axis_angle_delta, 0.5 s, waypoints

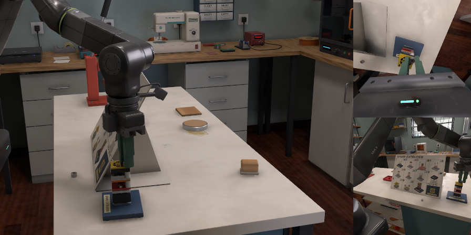R 534 -438 124, 0 0 -100, 36 -93 0, 15. Base. Camera 503 -1413 519, 14 95 -29, 99 -15 -2

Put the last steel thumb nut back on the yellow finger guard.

position: -0.2 0.1 1.4; rotation: -0.01 -0.20 0.98 0.7; gripper: 2.5
base: 0.0 0.0 0.0
